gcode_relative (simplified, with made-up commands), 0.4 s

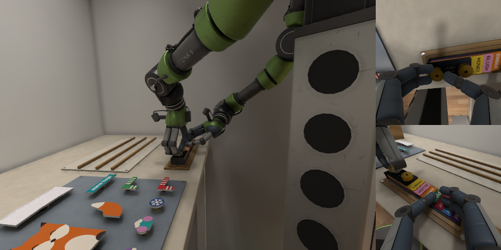R 337 62 33, 24 87 -42, 97 -19 17, 7, tips 0 -13 146, 12 11 147, -12 11 147. L 245 168 32, -3 4 -100, 50 -86 -5, 17, tips 0 17 129, 12 -16 131, -12 -18 131. Base. Camera -231 466 218, 80 -57 -17, -58 -81 -3

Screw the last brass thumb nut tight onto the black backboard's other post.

T1 G91 G1 X0.0 Y0.0 Z0.0 A0.0 B0.0 C0.0 S5.1
T2 G91 G1 X-1.2 Y-0.3 Z-0.6 A0.0 B-0.3 C-43.8 S1.7
T2 M100 (thumb) 0.0 1.2 1.8
T2 M100 (index) 0.0 -0.1 0.3
